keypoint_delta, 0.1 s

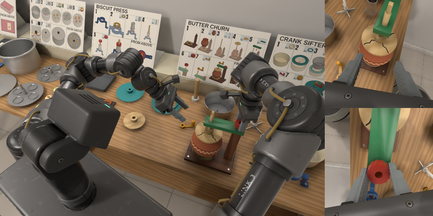R 282 675 533, 0 100 0, 2 0 100, 36. L 75 680 595, 70 69 -16, -22 1 -97, 56. Camera 931, -1 74 67, 100 1 0

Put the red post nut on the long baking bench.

R500490499500500510500500491 L500500500
